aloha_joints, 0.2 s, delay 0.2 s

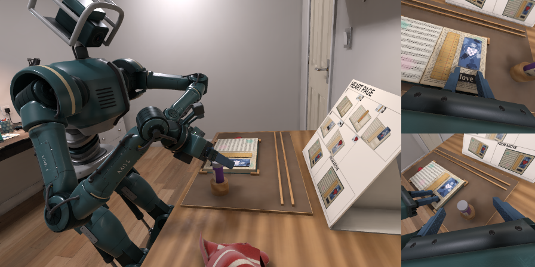R joints 23 26 -5 114 59 -88 157, 502 -172 132, 47 59 -66, 78 -63 0, 110. L joints 80 17 -107 115 -152 89 108, 457 12 49, 72 0 -70, 0 -100 0, 37. Torso joints 353. Base. Camera 641 -740 399, -27 91 -32, 96 25 -11
[1.400, 0.290, -1.869, 2.001, -2.649, 1.548, 1.880, 0.34, 0.409, 0.448, -0.087, 1.995, 1.025, -1.532, 2.743, 1.00, 0.353, 0.000, 0.000, 0.000]

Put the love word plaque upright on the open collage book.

[1.389, 0.288, -1.878, 1.992, -2.664, 1.541, 1.885, 0.34, 0.409, 0.448, -0.087, 1.995, 1.025, -1.532, 2.743, 1.00, 0.353, 0.000, 0.000, 0.000]
